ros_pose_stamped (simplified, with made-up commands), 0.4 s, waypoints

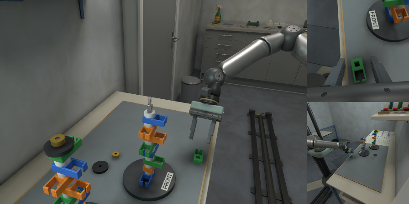R 532 90 103, 5 64 -76, 100 -8 1, 48. Base. Camera 496 734 566, 27 -84 -46, -95 -32 2
pose: {position: {x: 0.5321, y: 0.0901, z: 0.1026}, orientation: {x: -0.688, y: -0.639, z: -0.254, w: 0.231}}
gripper: {position: 0.0483}
base: {forward: 0.0000, left: 0.0000, turn_left: 0.000}

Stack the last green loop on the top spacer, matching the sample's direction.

pose: {position: {x: 0.5307, y: 0.0780, z: 0.0743}, orientation: {x: -0.641, y: -0.688, z: -0.233, w: 0.249}}
base: {forward: 0.0000, left: -0.0006, turn_left: 0.000}
